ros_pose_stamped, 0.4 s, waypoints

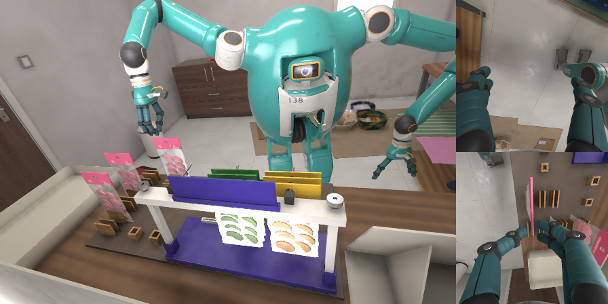R 212 -525 1005, 8 -3 -100, 96 -27 9, 15, tips 0 -17 145, 12 15 146, -12 15 147. L 117 364 589, 0 0 -100, -1 -100 0, 126, tips 0 75 145, 12 -74 147, -12 -74 147. Base. Camera 909 -218 1298, -85 -10 -52, -1 98 -18
right_pose: {position: {x: 0.2120, y: -0.5250, z: 1.0046}, orientation: {x: 0.796, y: 0.603, z: 0.022, w: 0.038}}
right_gripper: {position: 0.0151}
right_thumb: {thumb_x: 0.0000, thumb_y: -0.0169, thumb_z: 0.1454}
right_index: {index_x: 0.0115, index_y: 0.0153, index_z: 0.1465}
right_middle: {middle_x: -0.0115, middle_y: 0.0153, middle_z: 0.1465}
left_pose: {position: {x: 0.1166, y: 0.3636, z: 0.5886}, orientation: {x: 1.000, y: -0.004, z: -0.001, w: 0.001}}
left_gripper: {position: 0.1261}
left_thumb: {thumb_x: 0.0000, thumb_y: 0.0751, thumb_z: 0.1454}
left_index: {index_x: 0.0115, index_y: -0.0741, index_z: 0.1465}
left_middle: {middle_x: -0.0115, middle_y: -0.0741, middle_z: 0.1465}
base: {forward: 0.0000, left: 0.0000, turn_left: 0.000}

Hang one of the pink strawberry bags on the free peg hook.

right_pose: {position: {x: 0.2134, y: -0.5264, z: 0.9852}, orientation: {x: 0.797, y: 0.603, z: 0.021, w: 0.038}}
right_gripper: {position: 0.0152}
right_thumb: {thumb_x: 0.0000, thumb_y: -0.0170, thumb_z: 0.1453}
right_index: {index_x: 0.0115, index_y: 0.0154, index_z: 0.1464}
right_middle: {middle_x: -0.0115, middle_y: 0.0154, middle_z: 0.1465}
